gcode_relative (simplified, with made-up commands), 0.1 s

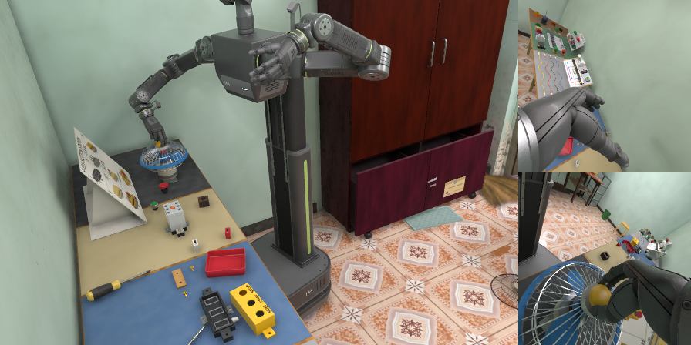R 364 -269 173, 0 0 -100, 0 100 0, 32, tips 12 16 104, 20 61 105, 5 62 105, -8 36 47, -18 35 43. L 355 436 615, 73 -65 -22, -57 -75 34, 81, tips 13 10 103, 18 -89 104, 3 -89 105, -11 -90 102, -24 -88 86. Base. Camera 977 1281 891, -51 -71 -49, -78 62 -9

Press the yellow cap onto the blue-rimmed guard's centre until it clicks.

T1 G91 G1 X-0.1 Y-0.4 Z-2.6 A0.0 B0.0 C0.0 S17.2
T1 M100 (thumb) 0.0 1.0 -1.5
